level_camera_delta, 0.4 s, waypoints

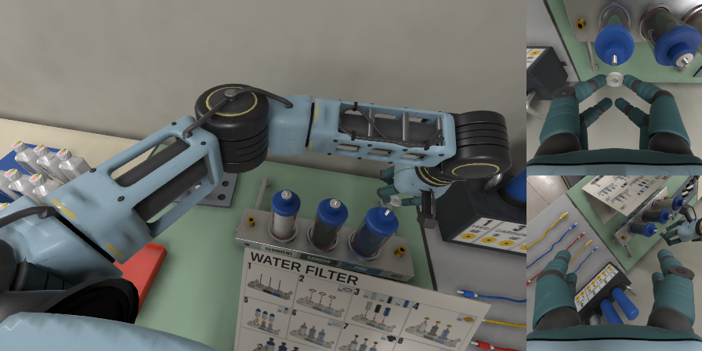R 528 254 32, -37 88 31, -59 -48 65, 112, tips 19 -66 131, 19 66 131, -19 66 131, -19 -66 131. L 283 418 307, 8 93 36, -98 0 22, 18, tips 18 18 131, 19 -17 131, -19 -10 128, -19 9 128. Base. Head 25 50. Camera 1508, 0 76 64, 100 0 0

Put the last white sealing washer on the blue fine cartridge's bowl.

R500500500500500500500t500500500i500500500m500500500r500500500 L501518501500500500485t500495499i500507498m500500500r500500500 B500500500 E499500
